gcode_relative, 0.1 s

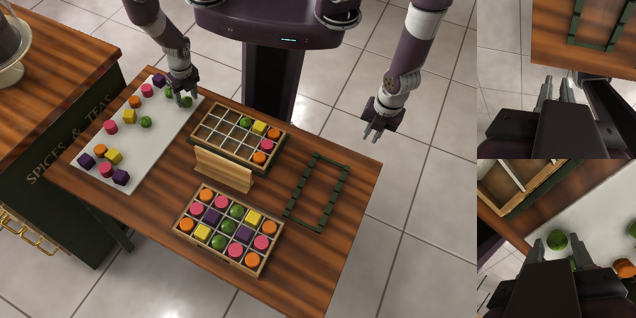R 225 -232 40, -1 0 -100, 77 -64 0, 50. L 291 354 113, 1 0 -100, -26 -97 0, 16. Base. Camera 952 122 939, -51 -12 -85, -24 97 0

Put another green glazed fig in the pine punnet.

T1 G91 G1 X-0.1 Y0.0 Z0.0 A0.1 B-0.4 C0.0 S34.6
